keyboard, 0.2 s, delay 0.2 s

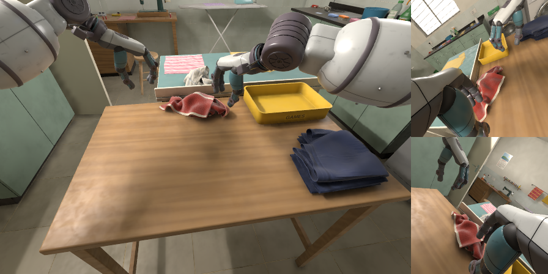R 62 301 542, -12 97 20, -50 -23 83, 51, tips 21 22 153, 30 94 155, 6 94 155. L -224 285 608, 5 100 3, -85 6 -52, 48, tips 21 -25 153, 30 -92 154, 6 -93 154. Base. Head -10 42. Camera 463, 0 67 74, 100 0 0

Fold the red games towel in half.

R> a12 f23 w11 i2 e1 j1 x1 L> d7 f22 w23 e4
